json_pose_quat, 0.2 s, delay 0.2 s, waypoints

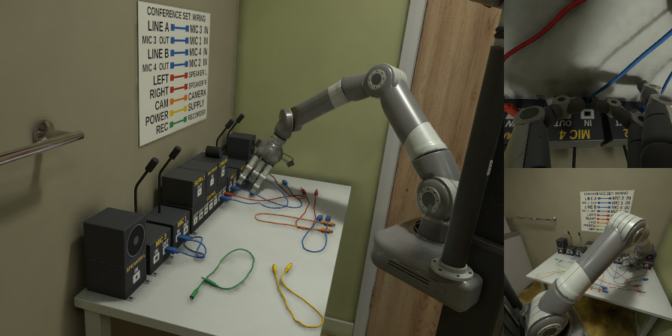R 774 86 33, 31 33 -89, -64 77 7, 8, tips 0 -17 158, 30 94 177, 0 14 161, -30 94 176. Camera -429 1059 574, 74 -60 -30, -61 -79 7
{"arm": {"position": [0.774, 0.086, 0.033], "rotation": [0.206, -0.323, 0.917, 0.108], "gripper": 0.008, "thumb": [0.000, -0.017, 0.158], "index": [0.030, 0.094, 0.177], "middle": [0.000, 0.014, 0.161], "ring": [-0.030, 0.094, 0.176]}}

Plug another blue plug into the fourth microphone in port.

{"arm": {"position": [0.772, 0.083, 0.033], "rotation": [0.206, -0.320, 0.919, 0.107], "gripper": 0.000, "thumb": [0.000, -0.011, 0.155], "index": [0.030, 0.092, 0.177], "middle": [0.000, 0.004, 0.155], "ring": [-0.030, 0.092, 0.177]}}
